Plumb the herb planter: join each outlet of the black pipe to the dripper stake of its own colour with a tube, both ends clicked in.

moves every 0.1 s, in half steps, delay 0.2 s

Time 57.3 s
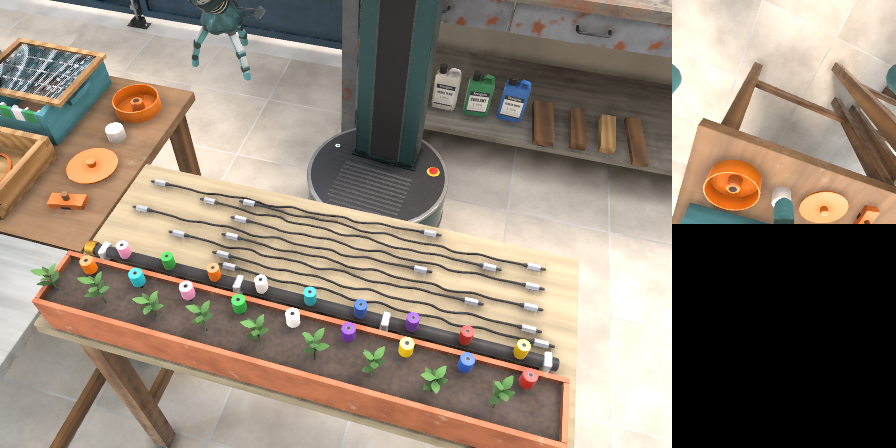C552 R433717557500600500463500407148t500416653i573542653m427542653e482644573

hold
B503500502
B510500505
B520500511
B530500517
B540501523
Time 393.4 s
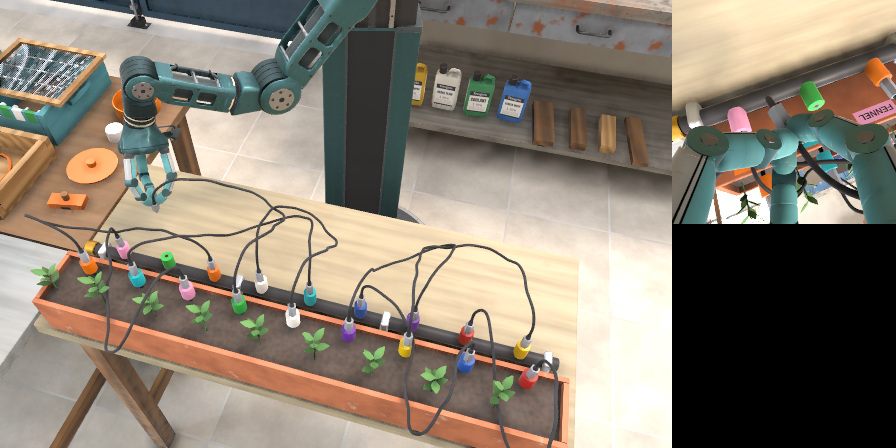C552 R410718438512577437552441438000t500502643i510506651m490506651e470684486

R522512428492502496500
R516512447
R509508469
R503504488
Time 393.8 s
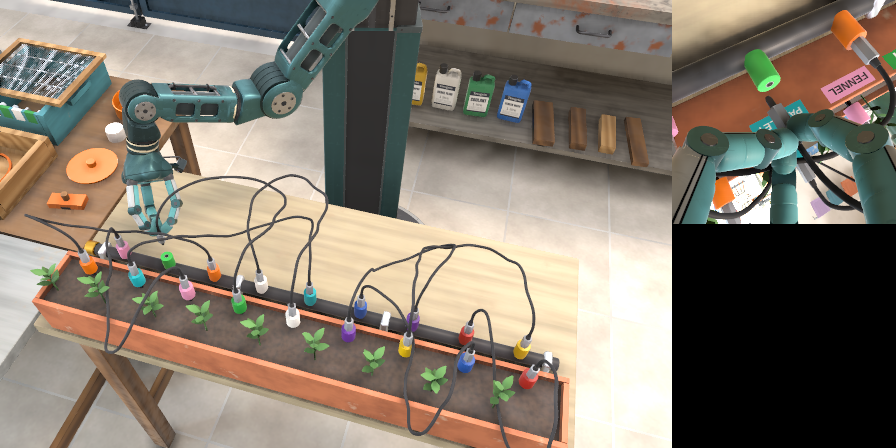C552 R415719420518566427547429448000t500502643i510506651m490506651e471683482

hold
R500500500
hold
hold
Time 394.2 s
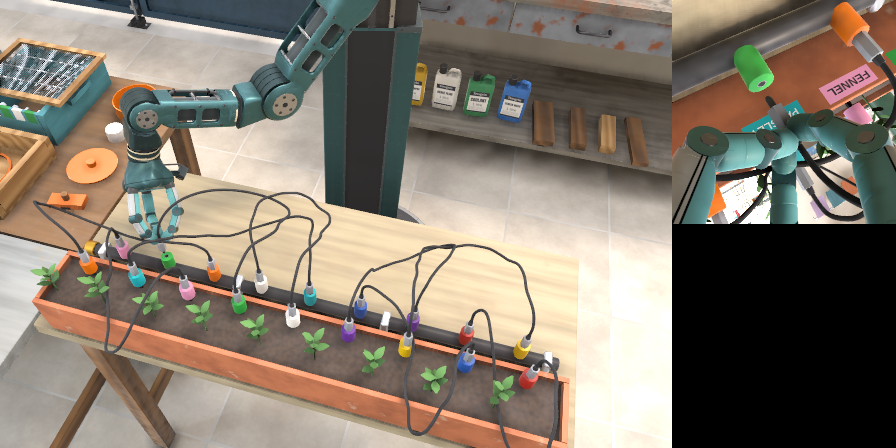C552 R416720417518566427547429448000t500502643i510506651m490506651e471683480

hold
R501508502498500494500
R500516503497500490500
R498516501
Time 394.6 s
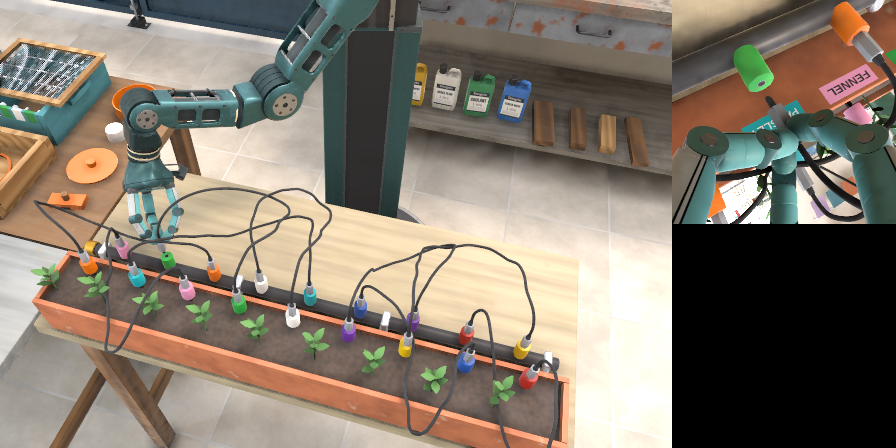C552 R416720417518566427547429448000t500502643i510506651m490506651e471683480

R500514500
R502514499
R501512502
R501512502
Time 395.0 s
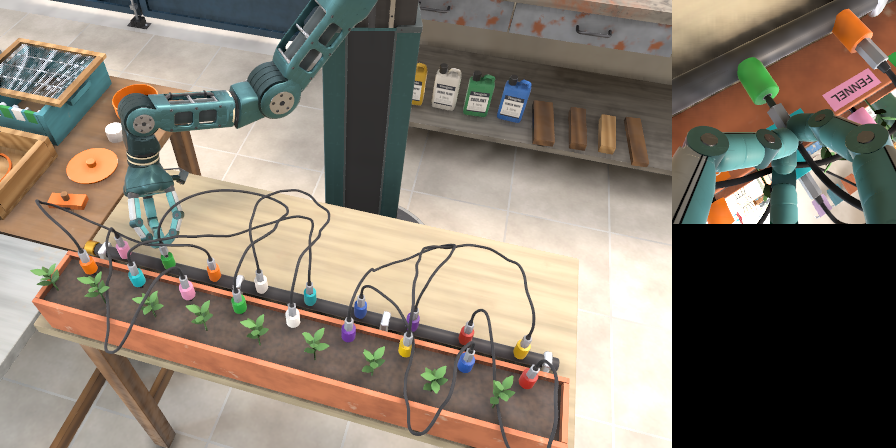C552 R416724417521564426544426449000t500502643i510506651m490506651e470682480

R501518502
R500522503
R500522503502500499500
R502526503
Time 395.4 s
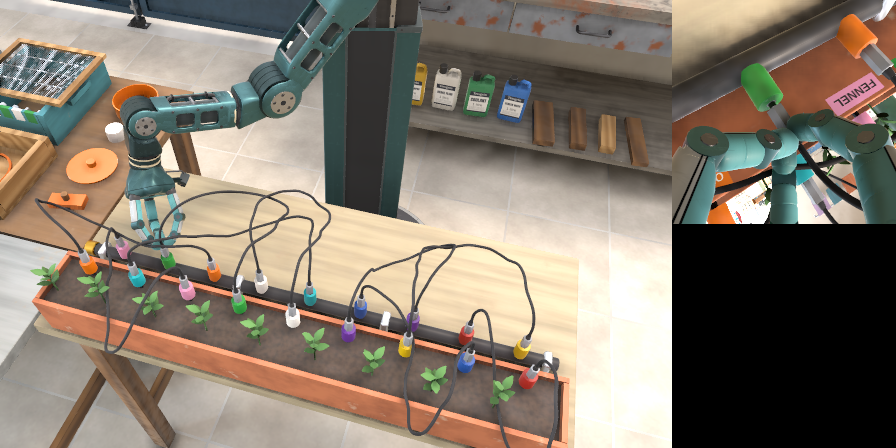C552 R416725417521563425544426449000t500502643i510506651m490506651e470682481

R502530503
R501534504
R501530504
hold
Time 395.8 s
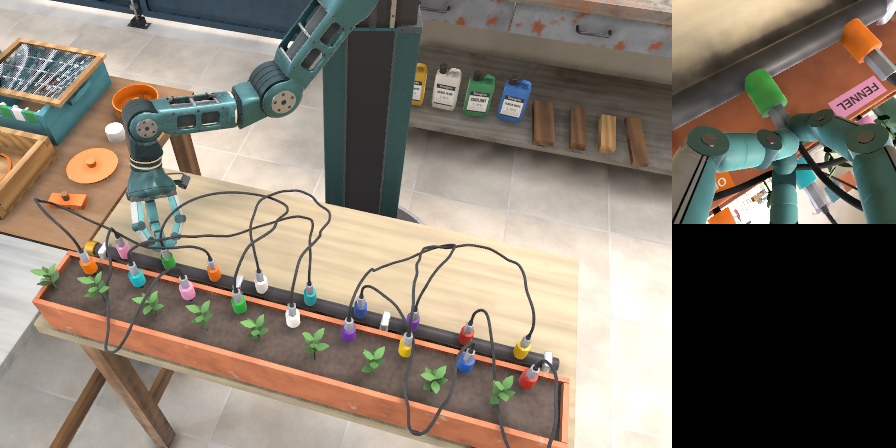C552 R416727418521562425544425450001t500503642i510506651m490506651e470682481

R502530503
hold
hold
R501514502503500498500t500518485i459476454m542476453
R501502502500500500500t500504497i472484477m528484477
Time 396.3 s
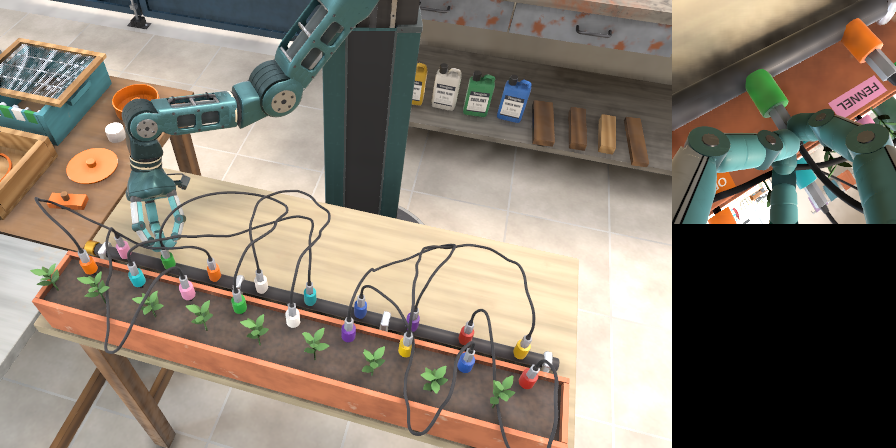C552 R416727418521562424544425451001t500503642i510506651m490506651e470682481

R500498503t500482508i499499497m501499497
R497496510t500474510i510506501m491505501
R492490533t500477509i511506502m489506502
R485484558t500491504i508505503m492504503
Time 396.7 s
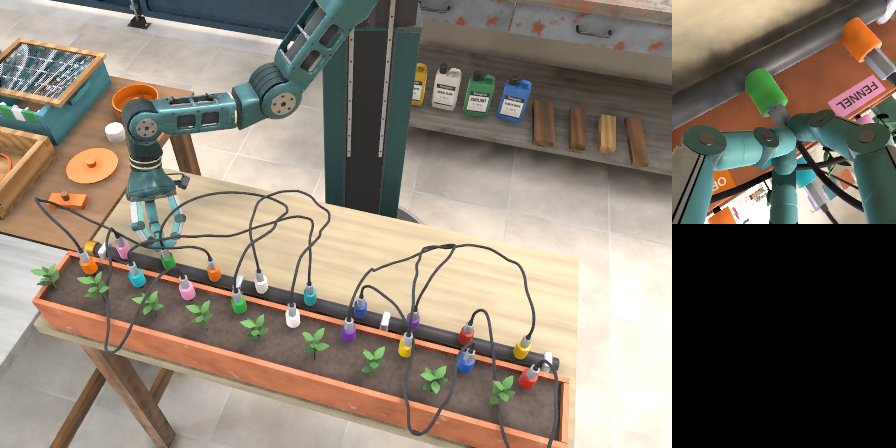C552 R416727418521561424544425451004t500495646i511506650m489506650e471683482

R478482575t500494501i506503501m494504501
R472482587t500497500i502501500m497502500
R463480596t500494500i504503500m495503500
R456478596t500498500i502501500m498501500
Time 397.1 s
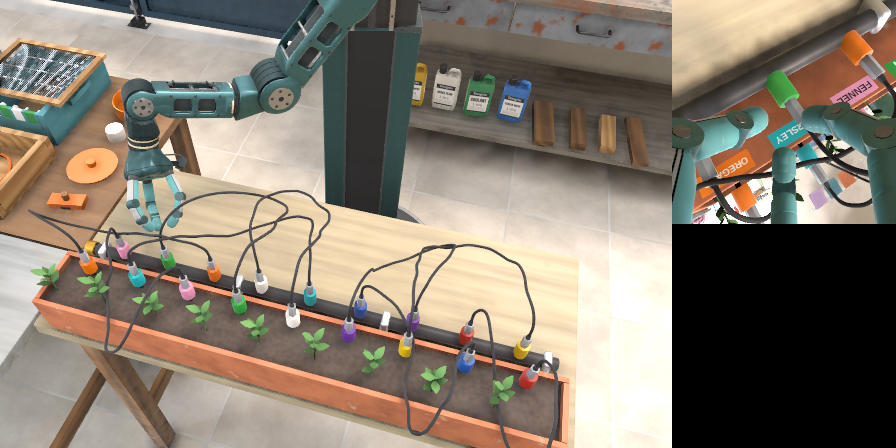C552 R412723431521562424544425451031t500477653i521512652m479512653e470684487

R453478586498500501500t500494500i505503500m495503500
R458480572t500498500i502501500m498501500
R468484558t500494500i505503500m495503500
R476488545502500499500
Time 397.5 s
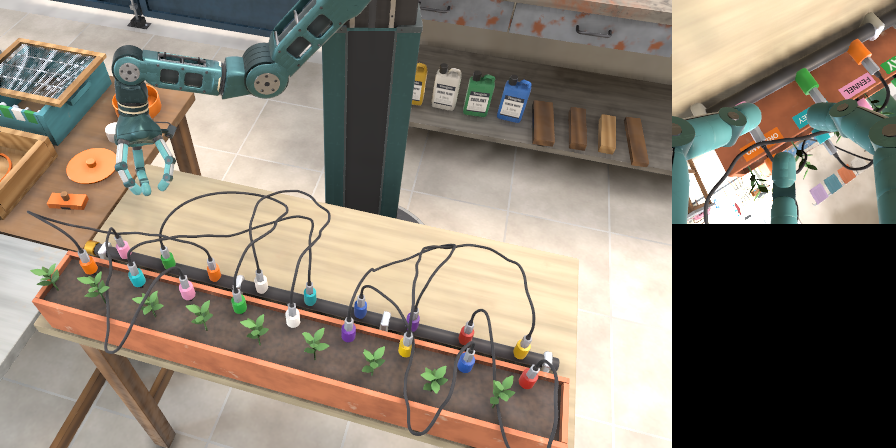C552 R403719451520561424544425452041t500471653i525514652m475514653e465681496

R486494525
hold
hold
hold
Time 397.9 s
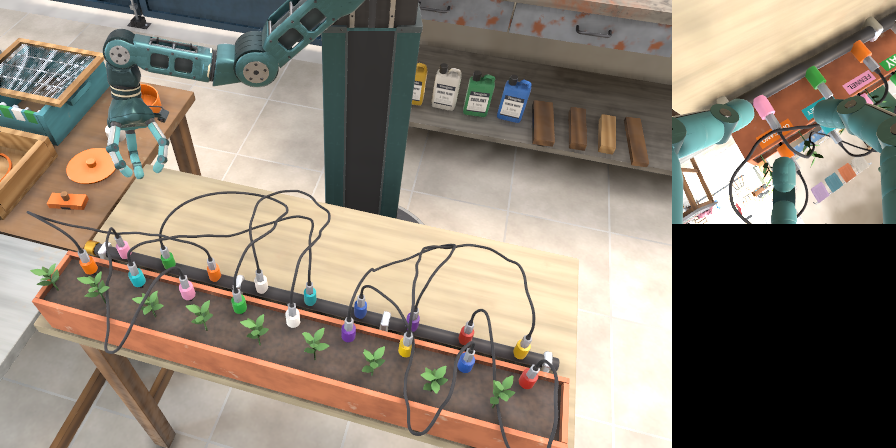C552 R399717459521561424544425451050t500467653i529516652m471517653e460678500

hold
R500500500
hold
hold
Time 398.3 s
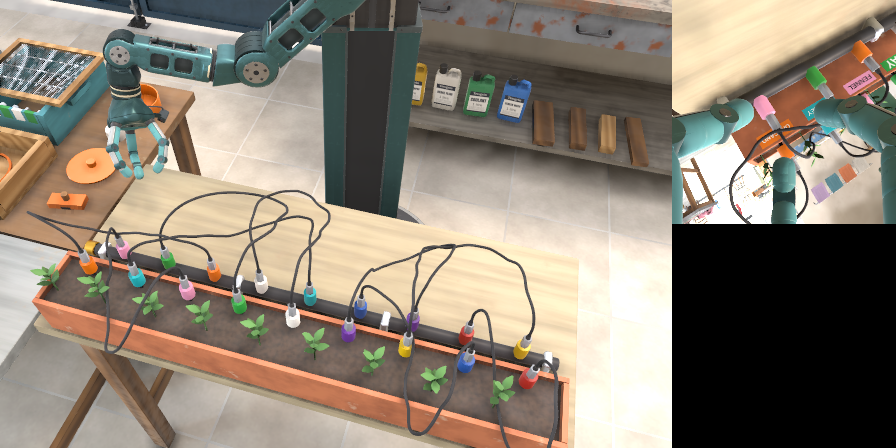C552 R399717459521562424544425451050t500467653i529517652m471517653e460678500

hold
hold
hold
hold
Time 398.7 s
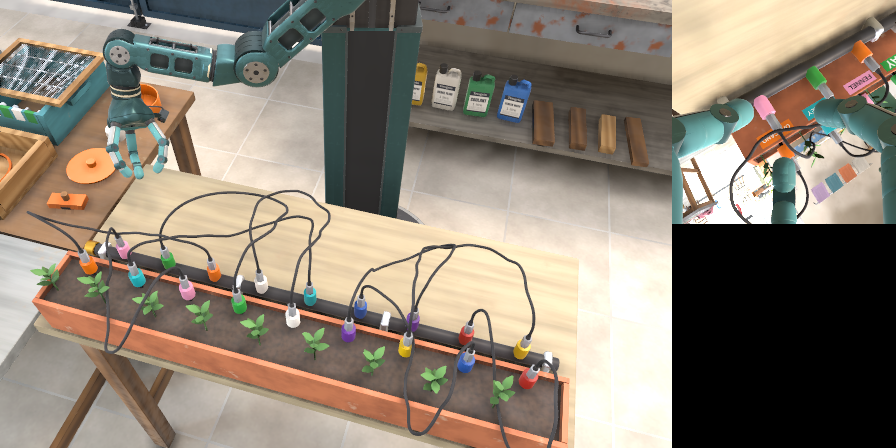C552 R399717459521562424544425451050t500467653i529517652m471517653e460678500

hold
hold
hold
hold
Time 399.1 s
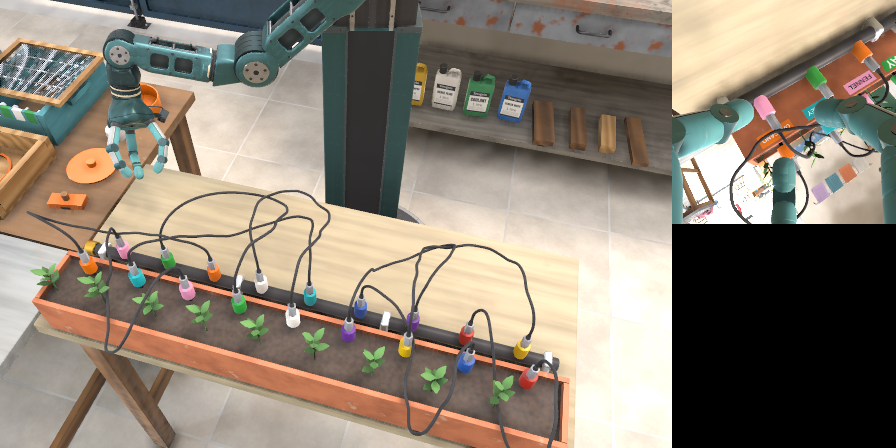C552 R399717459521562424544425451050t500467653i529517652m471517653e460678500

done
